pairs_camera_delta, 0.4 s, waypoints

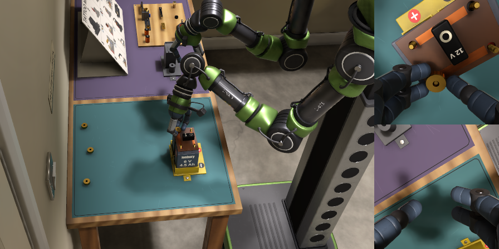R -3 -225 1799, -6 66 75, 95 27 -17, 30, tips 0 -24 146, 12 23 147, -12 23 146. L -29 13 1643, -6 66 75, -47 65 -60, 16, tips 0 18 144, 12 -15 146, -12 -15 146. Base. Camera 1365, 6 -66 -75

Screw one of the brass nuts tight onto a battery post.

R: grip=+1 thumb thumb_x=+0 thumb_y=+0 thumb_z=+0 index index_x=+0 index_y=+0 index_z=+0 middle middle_x=+0 middle_y=+0 middle_z=+0 | L: position x=-2 y=-1 z=+0 rotation rx=-2.1 ry=+18.6 rz=+21.1 grip=-16 thumb thumb_x=+0 thumb_y=-17 thumb_z=-8 index index_x=+0 index_y=+14 index_z=-6 middle middle_x=+0 middle_y=+14 middle_z=-5
